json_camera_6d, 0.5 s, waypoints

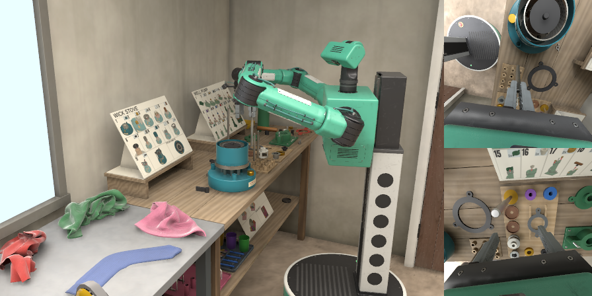R 95 -180 2488, 0 95 30, 30 -28 91, 79. L 139 -155 2143, -1 95 30, -93 -12 35, 7. Base. Camera 1570, 0 -95 -30
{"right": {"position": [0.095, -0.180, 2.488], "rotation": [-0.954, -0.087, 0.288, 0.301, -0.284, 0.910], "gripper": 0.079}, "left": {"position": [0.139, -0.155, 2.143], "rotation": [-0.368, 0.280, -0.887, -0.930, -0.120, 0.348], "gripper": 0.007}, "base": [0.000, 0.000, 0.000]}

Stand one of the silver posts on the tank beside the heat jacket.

{"right": {"position": [0.095, -0.180, 2.488], "rotation": [-0.954, -0.088, 0.288, 0.301, -0.284, 0.910], "gripper": 0.079}, "left": {"position": [0.109, -0.194, 2.004], "rotation": [-0.367, 0.275, -0.889, -0.930, -0.107, 0.351], "gripper": 0.000}, "base": [0.000, 0.000, 0.000]}
